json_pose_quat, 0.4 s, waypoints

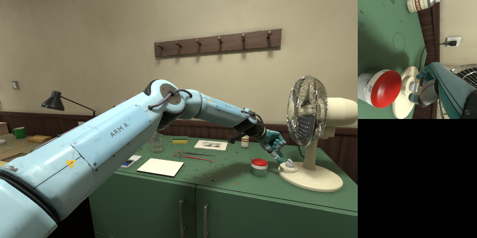R 1019 -457 72, -17 -64 -75, 97 -23 -2, 29, tips 14 17 125, 15 78 126, 6 43 69, -10 41 60, -22 40 54. Camera 228 -318 403, 91 34 -22, 35 -94 -4
{"arm": {"position": [1.019, -0.457, 0.072], "rotation": [0.212, 0.731, 0.583, -0.284], "gripper": 0.029, "thumb": [0.014, 0.017, 0.125], "index": [0.015, 0.078, 0.126], "middle": [0.006, 0.043, 0.069], "ring": [-0.010, 0.041, 0.060], "little": [-0.022, 0.040, 0.054]}}

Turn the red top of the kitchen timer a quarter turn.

{"arm": {"position": [1.000, -0.401, 0.100], "rotation": [0.072, 0.727, 0.677, -0.092], "gripper": 0.053, "thumb": [0.015, 0.000, 0.125], "index": [0.015, 0.095, 0.126], "middle": [0.006, 0.044, 0.074], "ring": [-0.010, 0.040, 0.065], "little": [-0.022, 0.040, 0.058]}}
